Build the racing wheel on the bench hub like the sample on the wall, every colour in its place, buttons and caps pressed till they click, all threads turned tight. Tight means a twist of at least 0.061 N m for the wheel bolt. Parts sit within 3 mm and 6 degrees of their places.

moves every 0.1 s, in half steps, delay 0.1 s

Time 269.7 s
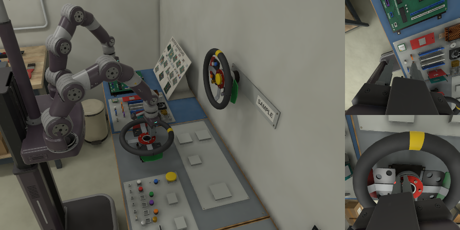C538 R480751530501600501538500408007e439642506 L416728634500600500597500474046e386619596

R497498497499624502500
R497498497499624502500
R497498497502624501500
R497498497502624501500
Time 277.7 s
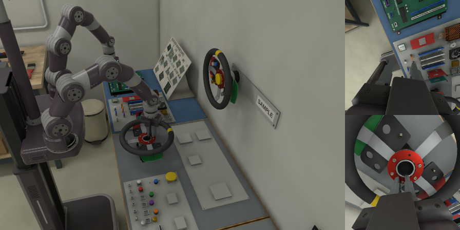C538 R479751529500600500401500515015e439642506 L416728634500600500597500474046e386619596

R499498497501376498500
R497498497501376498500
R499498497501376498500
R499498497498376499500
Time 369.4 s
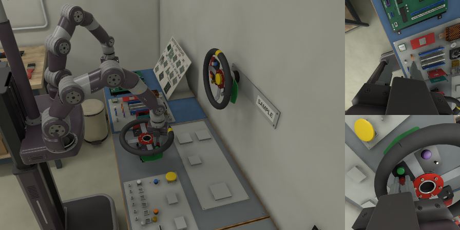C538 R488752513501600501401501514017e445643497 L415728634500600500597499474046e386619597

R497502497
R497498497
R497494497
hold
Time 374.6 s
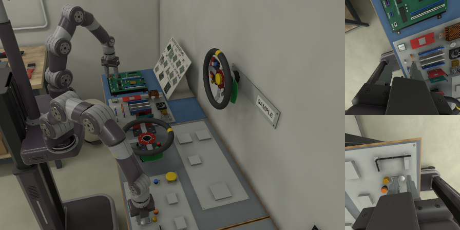C538 R474766416500600500406500467024e442652439 L416728634500600500597500474046e386619596

hold
hold
R497498501
hold
hold
hold
R497498501
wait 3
R499502502501500498507
R500508504
R500514504
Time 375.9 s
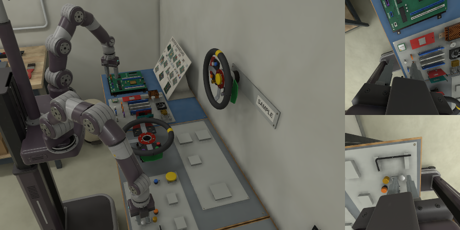C538 R474766416500600500406500467031e442652439 L416728634500600500597500474046e386619596

R501518503
R499514502
R497508501
R498502499
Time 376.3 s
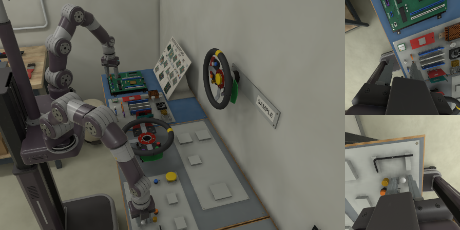C538 R475770417500600500406500467031e443655438 L416728634500600500597500474046e386619596

hold
hold
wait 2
R497498501500500500469
hold
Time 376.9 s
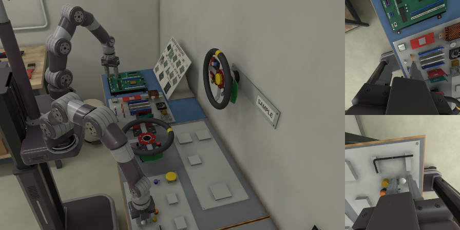C538 R475770417500600500406500467031e443655438 L416728634500600500597500474046e386619596

hold
hold
R498492499
R498482499
R497460501
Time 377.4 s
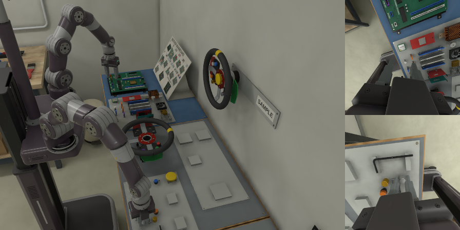C538 R475769417500600500406500467017e443654439 L416728634500600500597500474046e386619596

R498434506
R496416520500498500500
R493408544500496500500
R490416572499492502500
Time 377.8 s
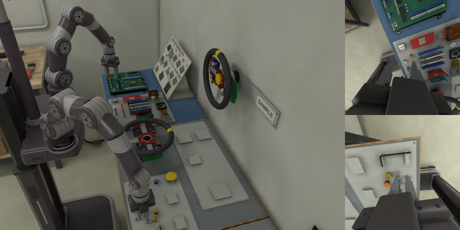C538 R474756419501600500406501466017e437642445 L416728633500600500597500474046e386619596

R488434599501490503500
R486452618502488501500
R485462626502488501500
R484466628502488501500
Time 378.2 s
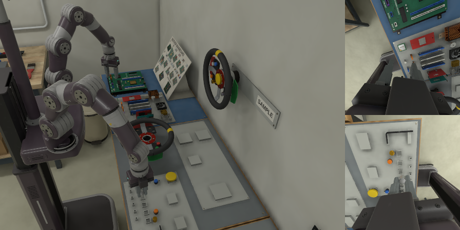C538 R472743440501600499409500459017e432630459 L416728634500600500597500474046e386619596

R482468627504488502500
R482470629504488502500
R484470629504486502500
R484474629504486502500
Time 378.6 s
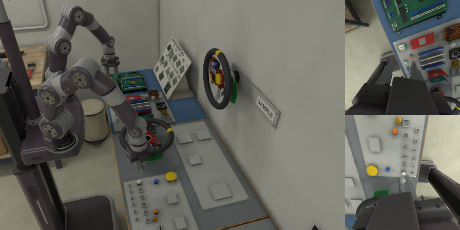C538 R470737463501600499412500452017e428626470 L416728634500600500597500474046e386619596

R484476629504488502500
R482486629502488501500
R483498625502488501500
R486520607504490502500
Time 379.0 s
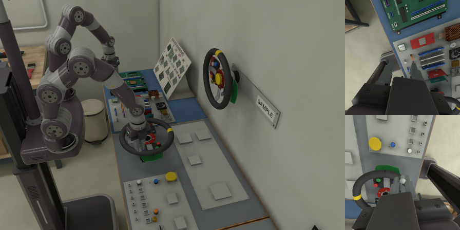C538 R467733492500600498418499443017e423623485 L416728634500600500597500474046e386619596

R488542582504492500500
R492556551
R495556522
R498546506
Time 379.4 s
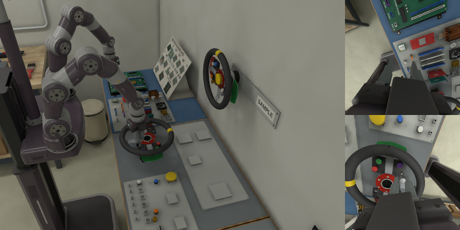C538 R465742507500600499420500440017e429629493 L416728634500600500597500474046e386619596

R498528499
R499512497
hold
R496500498
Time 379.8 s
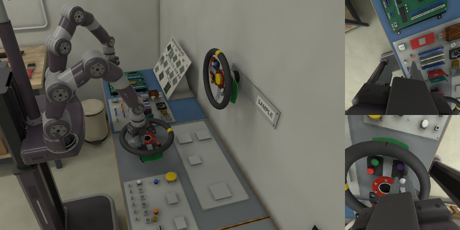C538 R465747507500600500420500440017e431631494 L416728634500600500597500474046e386619596

hold
hold
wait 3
R500500496
hold
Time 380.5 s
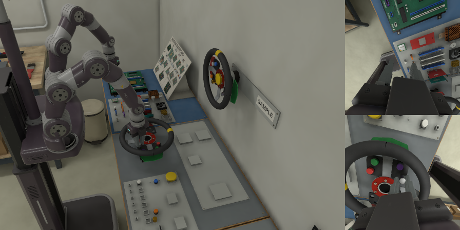C538 R465747507500600500420500440017e431631494 L416728634500600500597500474046e386619596

hold
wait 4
R500498500
R500500500
R500502500499498502500
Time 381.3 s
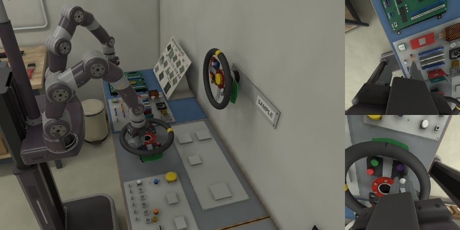C538 R466747507500600500420500440017e431631494 L416728634500600500597500474046e386619596

R498504499
R498506499500500500500
R499508497
hold
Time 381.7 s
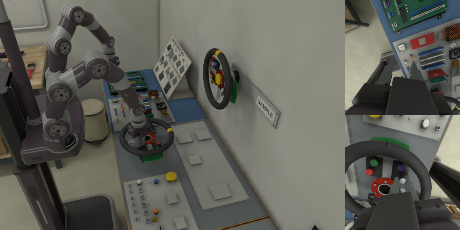C538 R466749507500600500421500439017e432632494 L416728634500600500597500474046e386619596

hold
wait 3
R498506499
R498512499
R499514497
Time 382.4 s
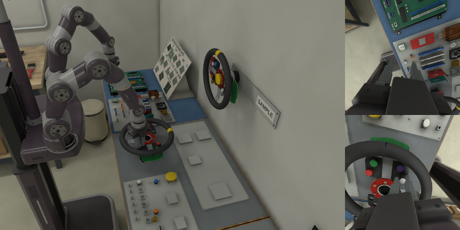C538 R466750507500600500421500439017e433633494 L416728634500600500597500474046e386619596

R499516497
R499520497
R498524499
hold
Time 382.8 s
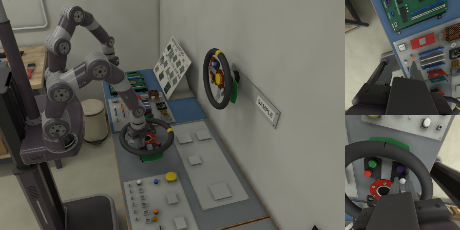C538 R466751507500600500421500439018e434634495 L415728634500600500597499474046e386619597

R499512497
R499500497
R499492497
R499488497
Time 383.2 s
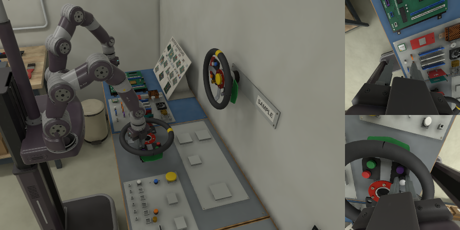C538 R466752507500600500421500439017e434635495 L416728634500600500597500474046e386620596

R499484497
hold
hold
hold
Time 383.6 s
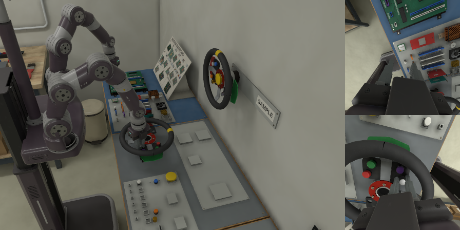C538 R466752507499600500421499439017e434634495 L416728634500600500597500474046e386619596

hold
hold
R498498499
hold
hold
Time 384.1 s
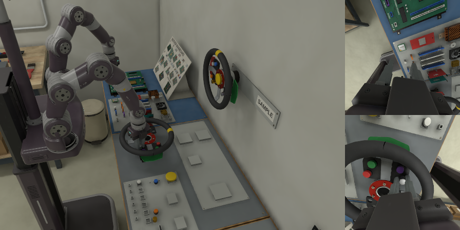C538 R466751507500600500421500439017e434634495 L416728634500600500597500474046e386619596

hold
R499498497500500500510
R499496497500500500507
R498492499
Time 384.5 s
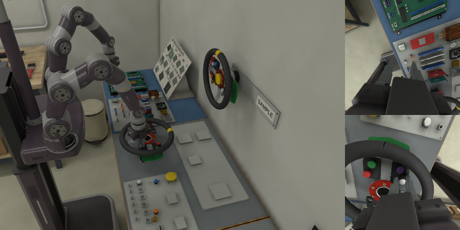C538 R466751507500600500421500439024e434634495 L416728634500600500597500474046e386619596

R498492499
hold
hold
hold
R497492497
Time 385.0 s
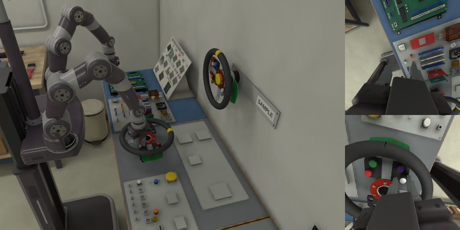C538 R466750507500600500421500439024e433633494 L416728634500600500597500474046e386619596

R497478497
R499456493500498500500
R498436488500492500500
R501432472500476500500
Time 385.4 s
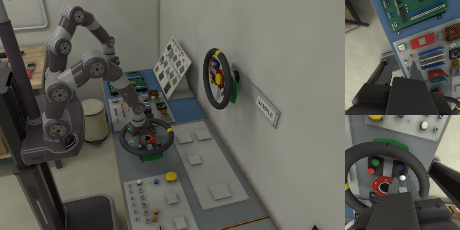C538 R466742506500600500422500437024e428628492 L416728634500600500597500474046e386619596

R499440454500454500500
R502464438500430500500
R501490423500410500500
R503510415498400499500
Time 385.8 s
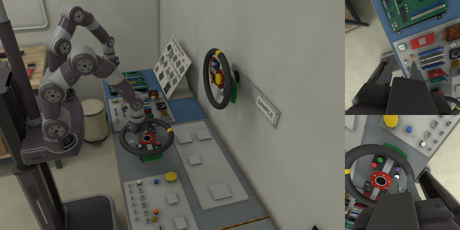C538 R466734497500600500450500413024e424623487 L416728634500600500597500474046e386619596

R502520412498398499500
R499532418498398499500
R501542425498396499500
R501554435496396498500
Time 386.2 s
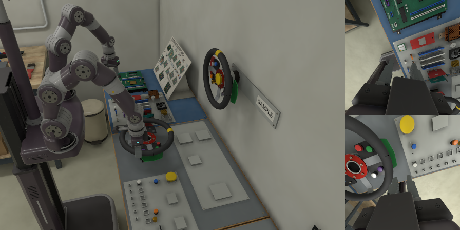C538 R466740478500600501531501405024e428626477 L416728634500600500597500474046e386619597

R499568445496398498500
R500576459498410499500
R500578468498424499500
R498570478498446499500
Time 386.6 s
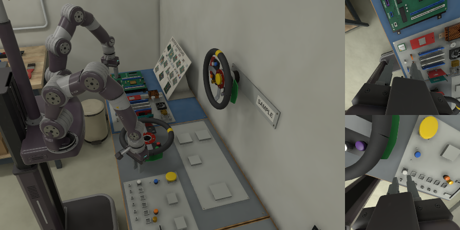C538 R467753470499600501578501438024e435633473 L416728634500600500597500474046e386619596

R497558486499468497500
R496538494499484497500
R497520497
R498508499
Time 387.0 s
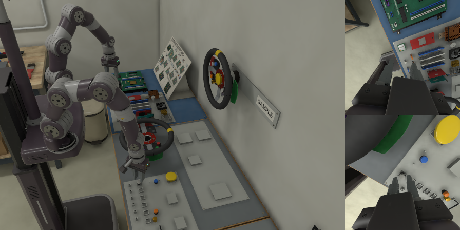C538 R467764468500600500590500456024e442642470 L416728634500600500597500474046e386619596

hold
R498500499
hold
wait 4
R498504499500500500506
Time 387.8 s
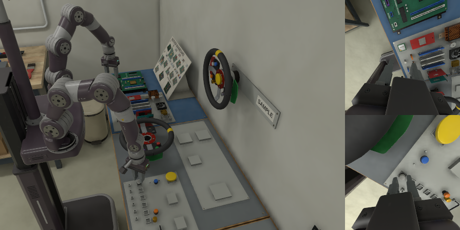C538 R467765468500600500590500456024e442642470 L416728634500600500597500474046e386619596

R496510498
R496516498
R498518499
R498514499
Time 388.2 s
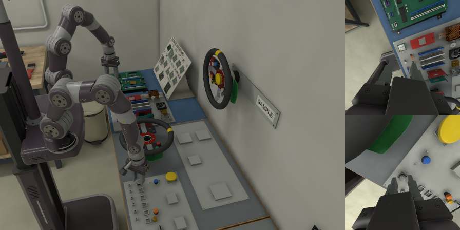C538 R466767468500600500590500456030e444644470 L416728634500600500597500474046e386619596

R498508499
hold
R497500501
hold
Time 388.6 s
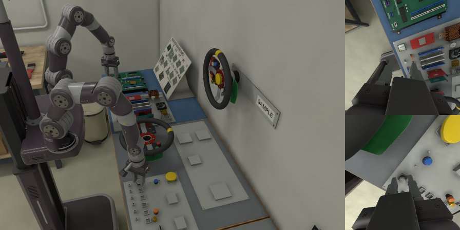C538 R466769468500600500590500456030e445646470 L416728634500600500597500474046e386619596

hold
hold
R499498497500500500470
hold
hold
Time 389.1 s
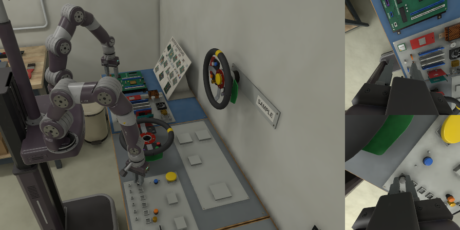C538 R466769468500600500590500456016e445646470 L416728634500600500597500474046e386619596

hold
R498494499
R497484501
R497460501
R499432502
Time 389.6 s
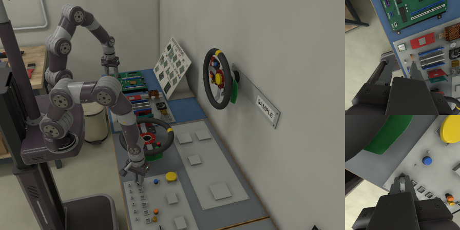C538 R466767468500600500590500456016e443643471 L416728634500600500597500474046e386619596

R501404509
R502386522502496501500
R503388545502492501500
R505404571501488503500
